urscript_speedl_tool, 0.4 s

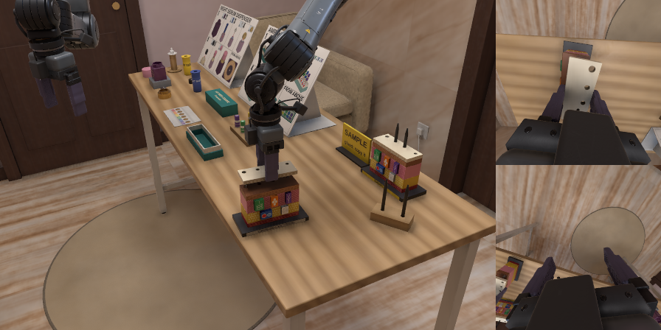R -438 371 923, 0 100 0, -85 0 53, 94. L 20 523 853, 0 100 0, -28 0 96, 49. Base. Camera 1481, -2 51 86, 100 5 0

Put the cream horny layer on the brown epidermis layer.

speedl(in_tool([0.000, 0.000, 0.000, 0.00, 0.00, 0.00]), a=5) # right
rq_move(0) # right
speedl(in_tool([0.001, -0.028, 0.017, 0.00, 0.00, -0.08]), a=5) # left
rq_move(152) # left
set_base([0.000, 0.000, 0.000])
